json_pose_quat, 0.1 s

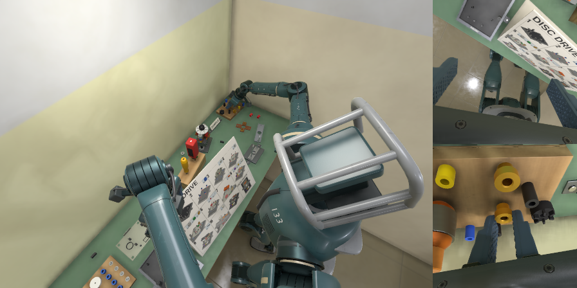R 400 -700 50, 49 -10 -86, 19 98 0, 19. L 393 138 432, 0 0 -100, 0 -100 0, 110. Base. Camera 233 274 958, 15 -58 -80, -97 -23 -1
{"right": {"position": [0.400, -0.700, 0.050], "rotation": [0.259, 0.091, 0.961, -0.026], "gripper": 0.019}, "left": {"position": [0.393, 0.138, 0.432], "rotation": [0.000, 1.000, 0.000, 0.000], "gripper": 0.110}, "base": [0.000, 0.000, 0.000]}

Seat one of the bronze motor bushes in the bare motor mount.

{"right": {"position": [0.400, -0.695, 0.070], "rotation": [0.259, 0.070, 0.963, -0.021], "gripper": 0.000}}
